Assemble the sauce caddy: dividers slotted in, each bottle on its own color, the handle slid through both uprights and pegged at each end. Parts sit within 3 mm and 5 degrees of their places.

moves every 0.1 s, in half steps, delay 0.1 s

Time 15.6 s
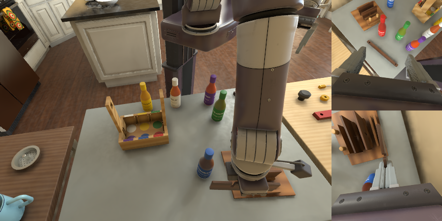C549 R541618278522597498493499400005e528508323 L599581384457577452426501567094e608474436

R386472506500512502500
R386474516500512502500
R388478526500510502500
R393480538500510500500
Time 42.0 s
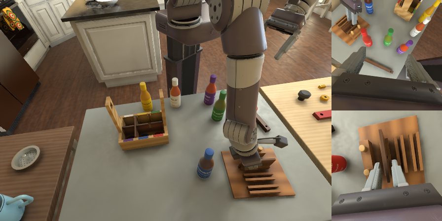C549 R564641303542591500503499400026e531528337 L581581379446577465446501584094e602474427

hold
hold
hold
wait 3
R500480504
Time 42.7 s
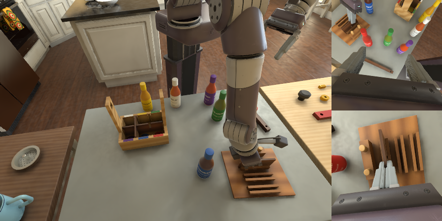C549 R564641303542591500503499400005e531528337 L581581379446577465446501584094e602474427

R500460504
R500442502
R500430504
R500412504
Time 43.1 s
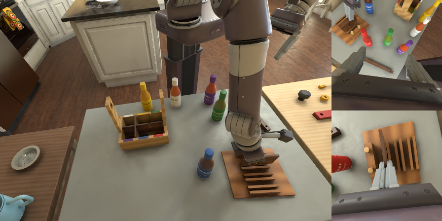C549 R564632303542591500502499400005e531521338 L581581379446577465446501584094e602474427

R500398504
R490396504502504498500
R474402504504508496500
R448412505506518492500
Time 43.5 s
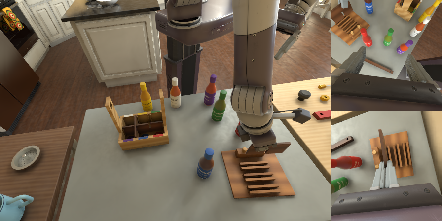C549 R562612304543590499500499400005e529504342 L581581379446577465446501584094e602474427

R428422507506526490500
R414432509506530488500
R408442512504534488500
R408454514502536488500
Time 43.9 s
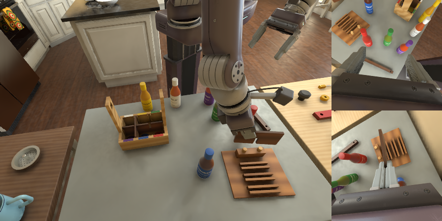C549 R546596305549587493481503402005e518490348 L581581379446577465446501584094e602474427

R408462516502538490500
R410472520502538492500
R410480522500538494500
R410488528498538496500e451478531 Le500500502
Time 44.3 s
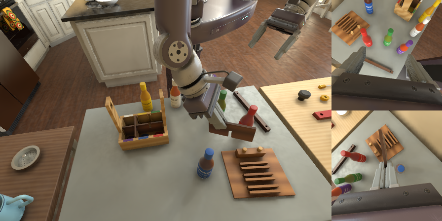C549 R527589308552583479456506411005e505483356 L581581379446577465446501584094e602474427

R409494532498538498500
R411502536500540502500
R413508541500540502500
R415514547500538504500
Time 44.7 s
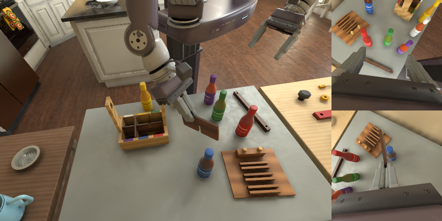C549 R508588314545582464432505427005e495479363 L581581379446577465446501584094e602474427

R415522553502538506500
R419530559504540506500
R423536565506540508500
R429544571508538508500
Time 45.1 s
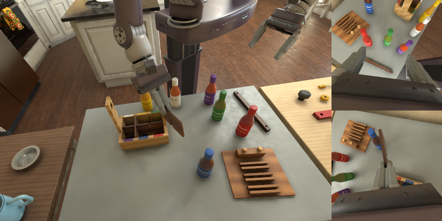C549 R491593326531583455414504448005e487480371 L581581380446577465446501584094e602474427

R433552577508538508500
R441560579510536510500
R447568581512534510500
R459576577512528508500
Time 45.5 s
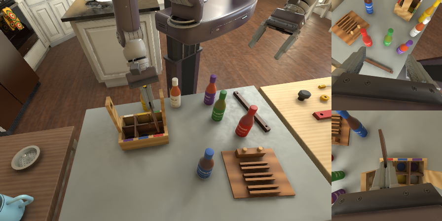C549 R477605341515587454404502473005e481486378 L581581380446577465446501584094e602474427

R471580566510524506500
R483574544508516504500
R492560522
R498532508
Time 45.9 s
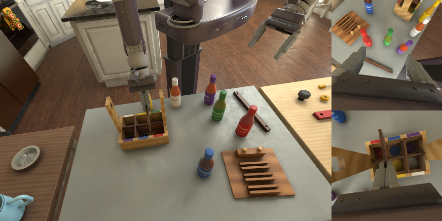C549 R472621352506590458401500486005e475499382 L580581380446577465446501584094e602474427

R500510504
R502500502
R502498502
hold
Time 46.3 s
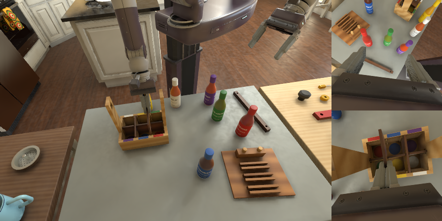C549 R472624353506591458401500487005e475503382 L581581380446577465446501584094e602474427

R500506502
R500514502500502500500
R500518502
R502518502e494518494
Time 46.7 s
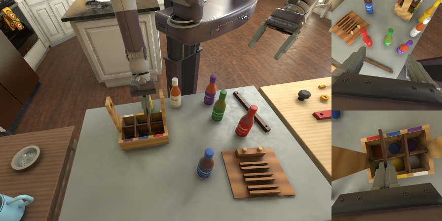C549 R471626353505591458401500488005e474505382 L580581380446577465446501584094e602474427

Re494512496
hold
R502498502
hold
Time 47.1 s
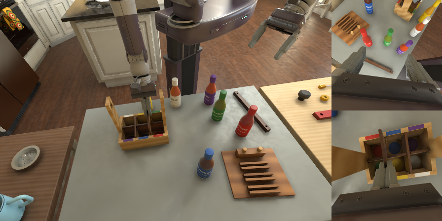C549 R472628353505591458401500488005e473507381 L581581380446577465446501584094e602474427

R500500502
R500508502
R500518502
R500522502
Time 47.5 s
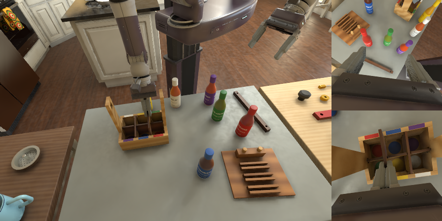C549 R471630353505591458401500487005e473508381 L581581380446577465446501584094e602474427

R500518502
R502510502
hold
hold
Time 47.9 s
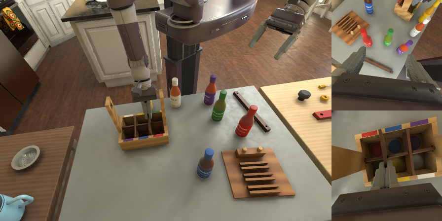C549 R472634353505591458401500488005e472512380 L581581380446577465446501584094e602474428

hold
hold
R500512500
R500524500
R502528502
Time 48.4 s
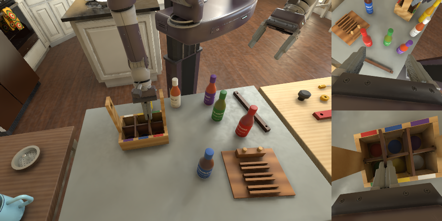C549 R471636353505591458401500487005e472513380 L581581380446577465446501584094e602474427

R502524504
R502514504
R502504502500500500511
hold
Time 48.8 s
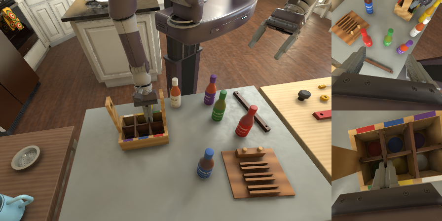C549 R471640353505591458401500488005e471518379 L581581380446577465446501584094e602474428

hold
hold
hold
hold
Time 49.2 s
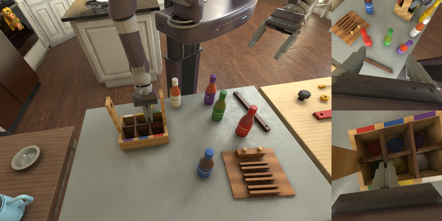C549 R471640353505591458401500488007e471518379 L580581380446577465446501584094e602474427

hold
hold
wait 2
R500474502
R500452500
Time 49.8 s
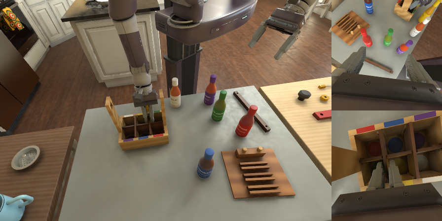C549 R472640353505591458401500488016e471519379 L581581380446577465446501584094e602474428

R496442484498498500500
R491444464496494500540
R485446434494490500500
R484448410492488500500
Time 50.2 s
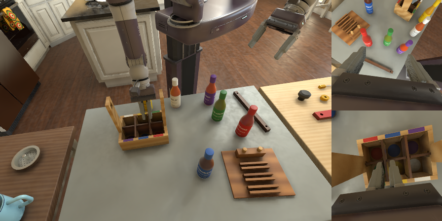C549 R470629349506590457401500486030e473509379 L581581380446577465446501584094e602474428

R492450398490486498500
R502450396488484498500
R522450402486480498500
R542448407486478496500
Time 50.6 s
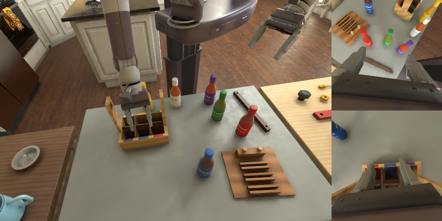C549 R468620331510588453403499477056e475502370 L580581379446577465446501584094e602474428

R565450423486480494500
R585454439486480494500
R601458458486480494500
R612466478488480494500
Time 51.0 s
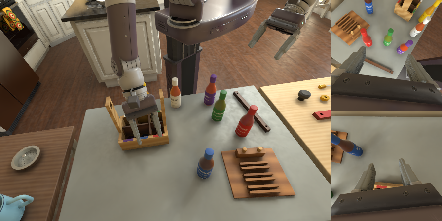C549 R481609311521582447408498462056e483497363 L581581379446577465446501584094e602474428

R616472494488482494500
R616478502490484492500
R608488506492486492500
R594500504494488494500
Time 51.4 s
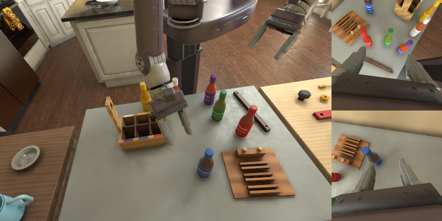C549 R502604308529578444413498451056e496494363 L581581379446577465446501584094e602474428

R564512497
R536520491496496498500
R514516496498498498500e504518482 Le500500502
hold
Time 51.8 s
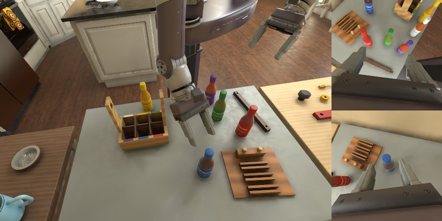C549 R519605307535575444416499446056e503497361 L581581379446577465446501584094e602474427

R500498504
hold
hold
hold
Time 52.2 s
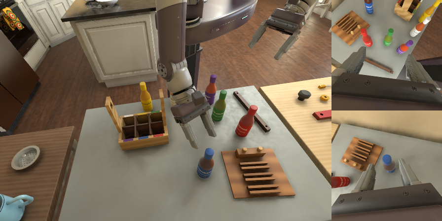C549 R520606306536574444416499445056e503497359 L581581379446577465446501584094e602474428

R506510494
R510526486
R514538480
R518542476
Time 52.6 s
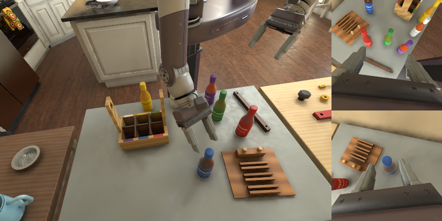C549 R521609304536574444416499445056e504500358 L581581380446577465446501584094e602474428

R516536480
R512526486
R506512494
hold
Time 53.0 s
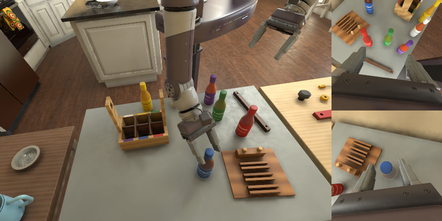C549 R524618299536574444416499445056e506508353 L581581379446577465446501584094e602474428

hold
R500498502500500500460
R500498502500500500460
R500498502500500500460
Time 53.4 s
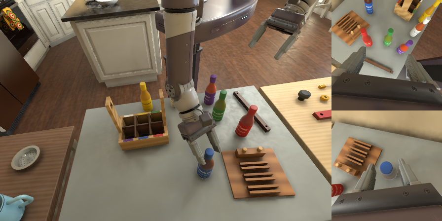C549 R524618299536574444416499445055e506509353 L581581380446577465446501584094e602474428

R500498504500500500475
hold
hold
hold
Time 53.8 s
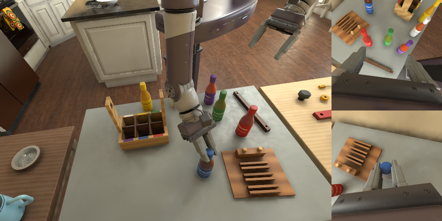C549 R524618299536574444416499445025e506509353 L581581379446577465446501584094e602474428

R498478504500502500500
R492458508
R474442520498508500500
R453438535498514500500
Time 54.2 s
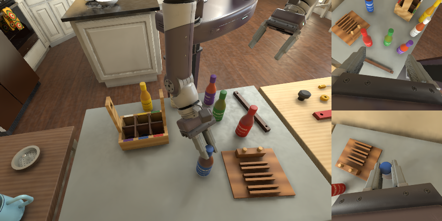C549 R523613300535575444416500446025e506505354 L581581379446577465446501584094e602474428

R433438545498518500500
R423446551500522500500
R415452555500524500500
R415458555500526500500
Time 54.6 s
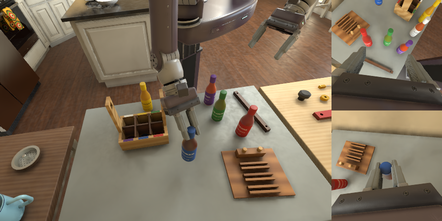C549 R508601310527575439409499459025e500494364 L581581380446577465446501584094e602474428

R415460555498526500500
R413464557498526500500
R413468559500526500500
R411472560500526500500
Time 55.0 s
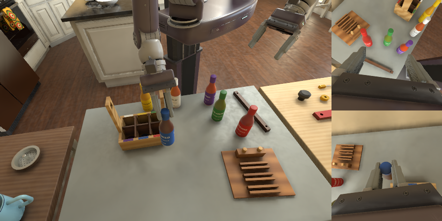C549 R490594322515574435403499477025e493486376 L581581379446577465446501584094e602474428

R409476560498526500500
R413486557498522500500
R429500547500516500500
R449514535500512502500
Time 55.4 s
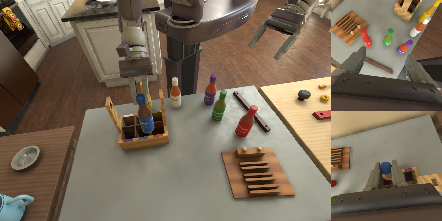C549 R471591334505574433400500493025e485482386 L581581380446577465446501584094e602474428

R472526520500508502500
R490530508
R500520502
hold
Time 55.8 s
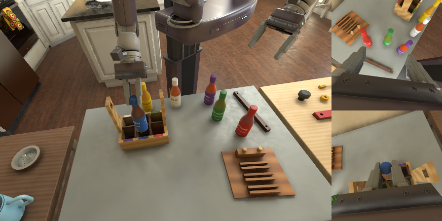C549 R466597337501574433400499497025e480486387 L580581380446577465446501584094e602474428

hold
R500496504
R500498504
R500506502
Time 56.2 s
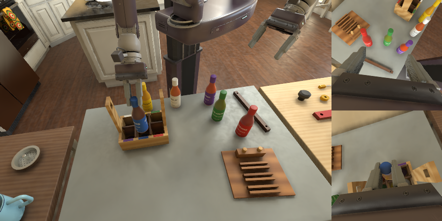C549 R466597337501574433400499497025e479487386 L581581380446577465446501584094e602474428

R500518502
R500530502
R500536502
R502546504
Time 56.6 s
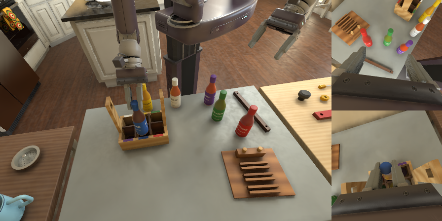C549 R466602337501574433400499497025e477491385 L580581379446577465446501584094e602474428

R502552504
R502548504
R502538504
R502520504
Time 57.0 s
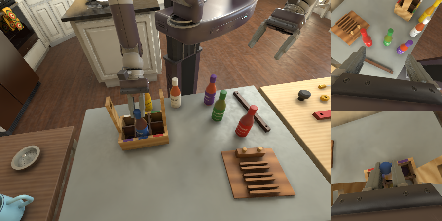C549 R466613337501574433400499497025e473501382 L581581380446577465446501584094e602474428

R502504504500500500510
R502498504500500500507
hold
hold
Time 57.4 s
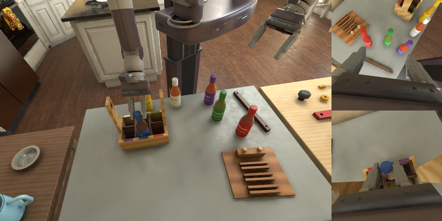C549 R466615337501574433400499497032e473504382 L581581380446577465446501584094e602474428

hold
hold
R502476502
R502452502
R506434500500496500500
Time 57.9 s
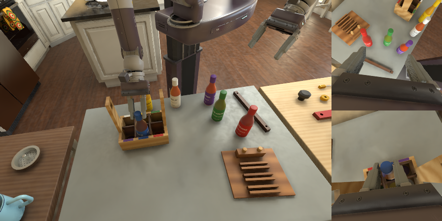C549 R466613337501574433400499497032e473502382 L580581379446577465446501584094e602474428

R510424498500492500500
R524432490500490500500
R542450479500486500500
R563472467500482500500
